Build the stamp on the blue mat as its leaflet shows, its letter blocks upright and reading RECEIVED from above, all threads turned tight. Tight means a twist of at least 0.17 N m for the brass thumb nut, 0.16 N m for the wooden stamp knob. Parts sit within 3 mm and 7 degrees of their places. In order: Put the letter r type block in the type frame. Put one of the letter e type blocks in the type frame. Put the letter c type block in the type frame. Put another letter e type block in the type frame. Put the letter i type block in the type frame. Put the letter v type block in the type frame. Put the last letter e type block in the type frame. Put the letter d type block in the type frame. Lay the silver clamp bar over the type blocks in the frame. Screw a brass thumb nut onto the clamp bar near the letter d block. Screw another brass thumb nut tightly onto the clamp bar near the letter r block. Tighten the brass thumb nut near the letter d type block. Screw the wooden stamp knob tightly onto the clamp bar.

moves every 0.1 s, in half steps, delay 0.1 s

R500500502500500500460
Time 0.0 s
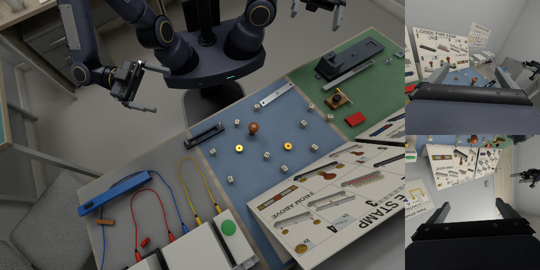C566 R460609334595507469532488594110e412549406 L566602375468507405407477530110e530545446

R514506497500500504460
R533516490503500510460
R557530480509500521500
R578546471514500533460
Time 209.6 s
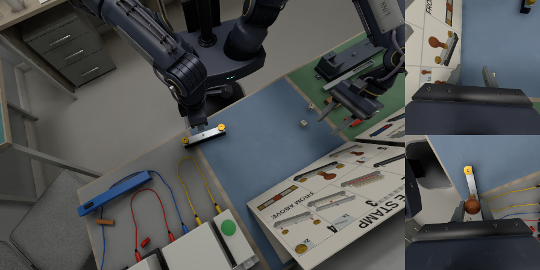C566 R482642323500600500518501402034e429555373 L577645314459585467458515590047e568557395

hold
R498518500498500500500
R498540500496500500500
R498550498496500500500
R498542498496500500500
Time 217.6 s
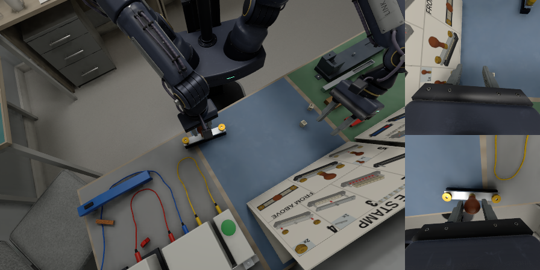C566 R482656323500600500415500448043e438554373 L577645314459585467458515590047e568557395

R498498502500388500500
R498498502500388500500
R498498502500386500500
R500500502500388500500
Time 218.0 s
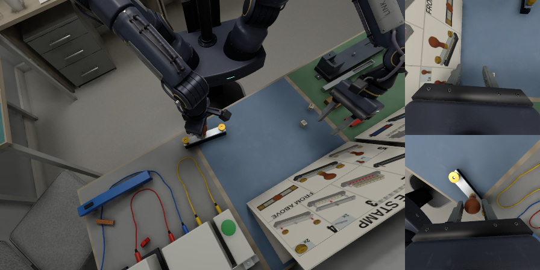C566 R482656323500600500483500401043e433556370 L577645314459585467458515590047e568557395

R498500502500390500500
R498500500500388500500
R500500502500388500500
R500498502500390500500
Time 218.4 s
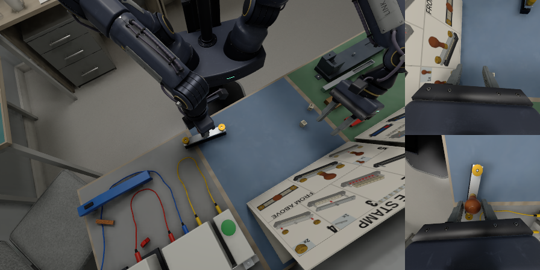C566 R482656323500600500562500422043e429559367 L577645314459585467458515590047e568557395

R498498502500388500500
R498498502500388500500
R498500502500388500500
R500500502500388498500
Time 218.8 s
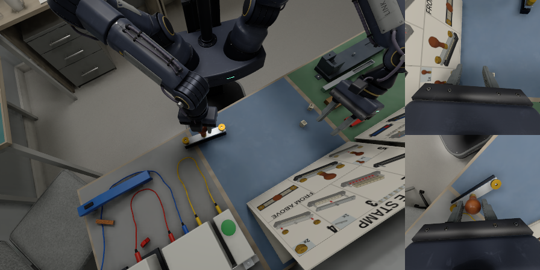C566 R482656323500600500600500494043e425562364 L577645314459585467458515590047e568557395

R500500502500400500500
R498498500500424500500
R498498500500452500500
R498500502
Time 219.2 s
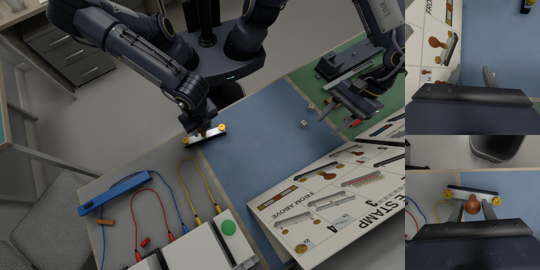C566 R482656323500600500582500557043e421565361 L577645314459585467458515590047e568557395

R500500504500496500500
hold
hold
R500498500500500498479
hold
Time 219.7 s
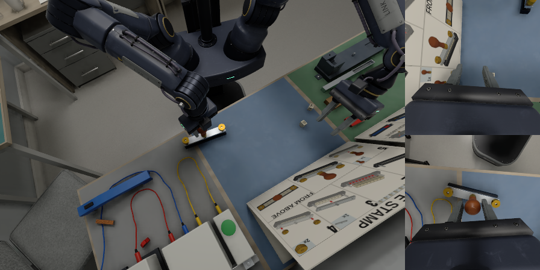C566 R482656323500600500579500561043e421566361 L577645314459585467458515590047e568557395

R498498502
hold
hold
hold
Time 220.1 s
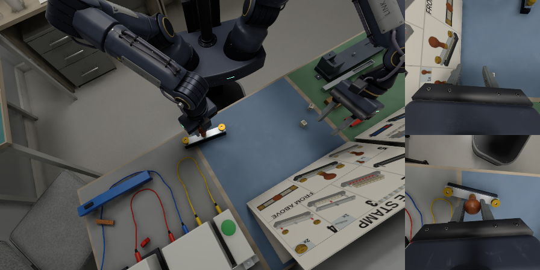C566 R482656323501600500579499561034e420566361 L577645314459585467458515590047e568557395

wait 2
R498500502500512502500
R498502502500532502500
R498502502500560500500
R498502502498588500500
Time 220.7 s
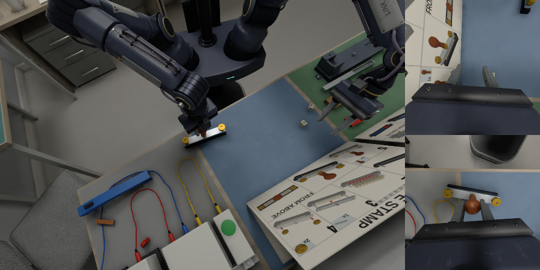C566 R482656323500600500585500552034e421565361 L577644314459585467458515590047e568557395

R498502502500606502500
R498502502500610500500e516490507
R498502502500608502500
R498502502500610502500
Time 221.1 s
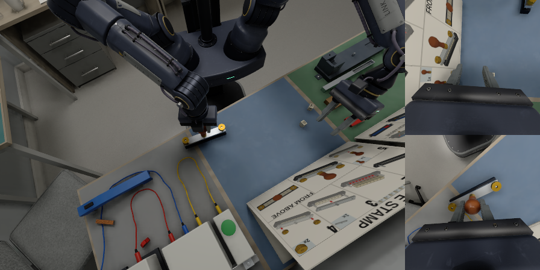C566 R482656323501600500598499483034e424562364 L577645314459585467458515590047e568557395

R498502502500612500500
R498502502500610500500
R498502502500610502500
R498502502500610502500
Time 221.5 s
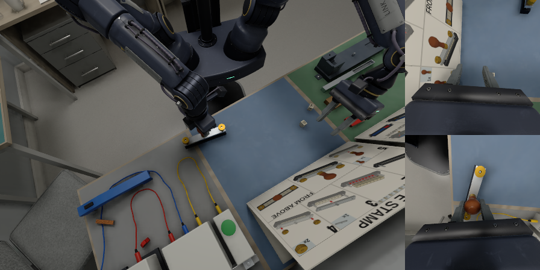C566 R482656323501600500554499416034e428559367 L577645314459585467458515590047e568557395

R498502502500612500500
R498502502500610500500
R498502502500610500500
R498502502500610500500
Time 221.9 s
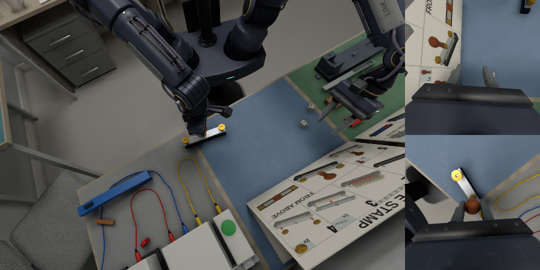C566 R482656323500600500475500403034e433557369 L577645314459585467458515590047e568557395

R498502502500612500500
R498502502500610500500
R498502502500610500500
R498502502500610500500
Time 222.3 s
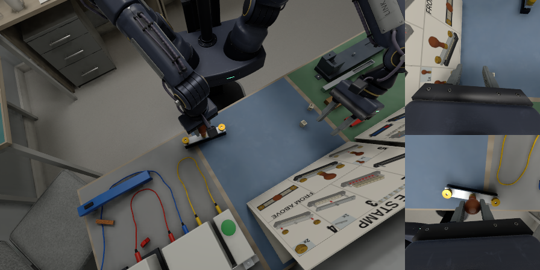C566 R482656323500600500412500452034e438555372 L577645314459585467458515590047e568557395

R498502502500610500500
R498502502500610500500
R498502502500610500500
R498502502500612500500
